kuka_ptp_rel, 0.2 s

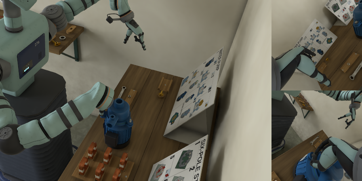R joints 76 54 -46 93 141 -97 -17, 487 -110 168, -1 1 -100, -18 98 2, 4, tips 15 26 90, 15 48 91, 6 37 54. L joints 98 86 -64 120 111 -90 79, 485 235 267, 0 1 -100, -99 13 0, 60, tips 13 10 103, 12 -89 104, 5 -37 62. Torso joints 229. Base. Camera 791 -776 938, -20 72 -67, 94 33 8

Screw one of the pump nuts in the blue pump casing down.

R: PTP_REL {A1 -0.46, A2 -0.13, A3 -0.01, A4 0.02, A5 -0.42, A6 0.24, A7 -0.32}
R: GRIP(0.0)
L: PTP_REL {A1 -0.01, A2 -0.07, A3 -0.02, A4 -0.09, A5 -0.02, A6 -0.01, A7 -0.02}
L: GRIP(59.9)
